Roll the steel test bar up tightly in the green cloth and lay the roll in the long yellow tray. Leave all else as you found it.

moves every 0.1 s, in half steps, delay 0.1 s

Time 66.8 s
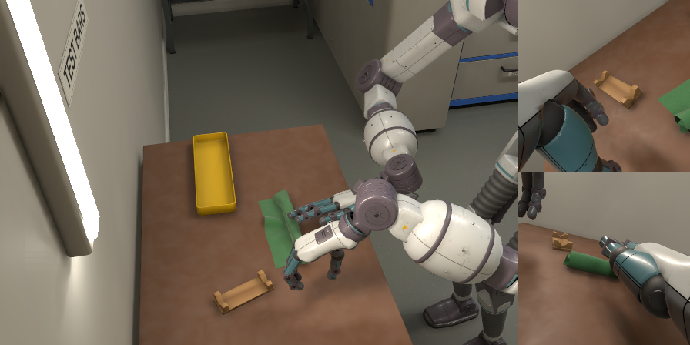C541 R539774498462584462409458499035t572628591i538677620m506689626e585737635 L521746445500600500599500517056t521480654i530404654m506404655e652729422

hold
R503510501
R503518501
R503526501
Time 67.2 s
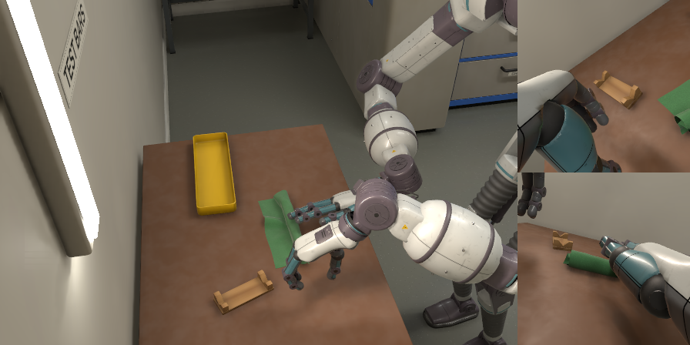C541 R539775498462584462409459499035t572628591i538677620m506689626e585737635 L521746445500600500599500517056t521480654i530404654m506404655e652729422

R500528500
R502528499
R499524498
R487518498m498496505e494496494
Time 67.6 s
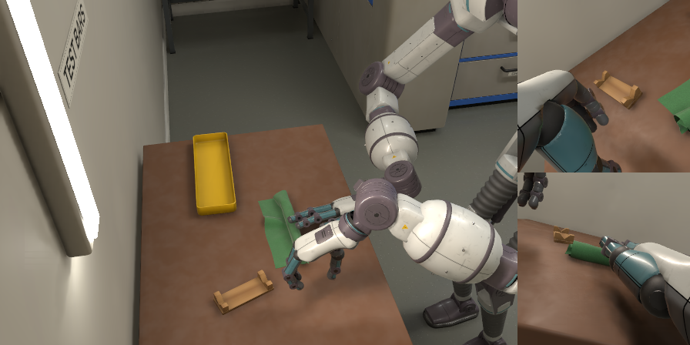C541 R539780498461584462409458499037t572628591i538677620m508694621e587739635 L521746445500600500599500517056t521480654i530404654m506404655e652729422

R470512496m497494508e484490493
R451510491m497492510e480488489
R440512488m496491510e478490485
R433512488m496490511e474488483
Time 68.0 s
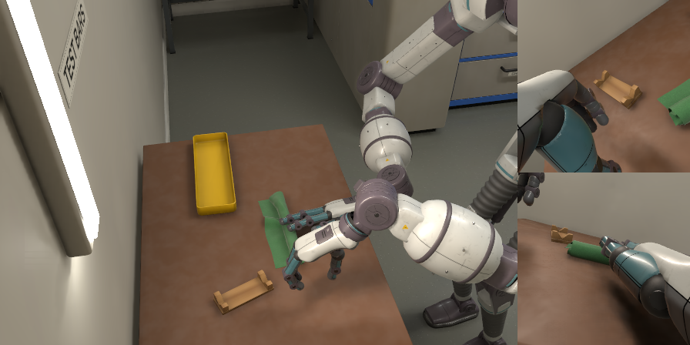C541 R532781497460584463410456499037t572628591i538678619m508694620e585737633 L522746445500600500599500517056t521480654i530404654m506404655e652728422

R431512489m496491511e476488482
R430512487m495493509e476488482
R431514489m495492510e476488479
R433514488m496491510e476488479
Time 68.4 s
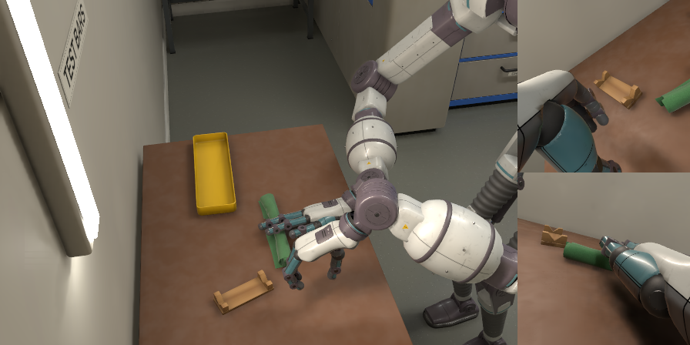C541 R517782494460584463410456498036t572628591i538677620m507692623e580735629 L522746445500600500599500517056t521480654i530404654m506404655e652728422

R436514489m496491510e479488480
R447516492m496492508e483490482
R460514495e487492489
R480502498m497495505
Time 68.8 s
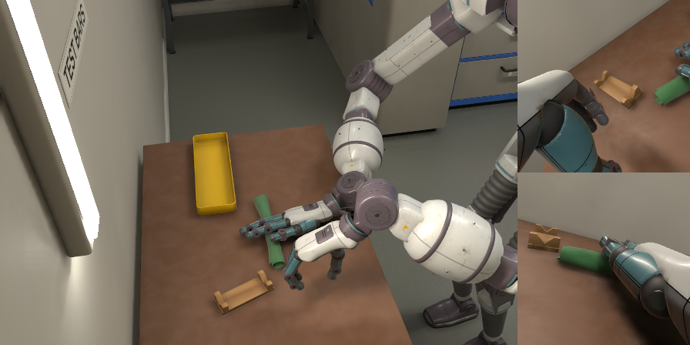C541 R505782492460584463410456498034t572628591i538677620m505686629e575732625 L522746445500600500599500517056t521480654i530404654m506404655e652728422

R493484500m498497503
R499462505497500495500m499499502
R494442513500500493500m501503498e479472519
R490430531507498489500m502505495e465454532
